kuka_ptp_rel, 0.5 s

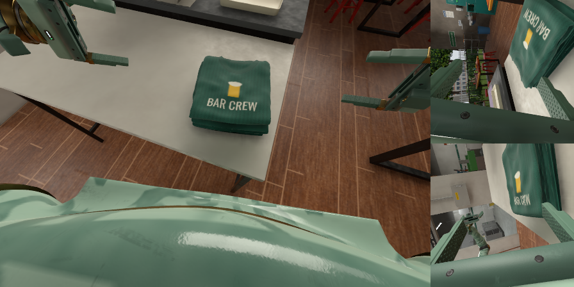R joints 28 88 -27 112 -36 52 -14, 465 -286 241, 36 88 -30, 1 -33 -95, 110. L joints 20 73 3 114 152 -69 49, 457 271 292, 32 -89 -31, 0 33 -94, 110. Torso joints 275. Base. Head 8 66. Camera 151 8 486, 40 6 -91, 14 -99 0

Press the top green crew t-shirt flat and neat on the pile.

END
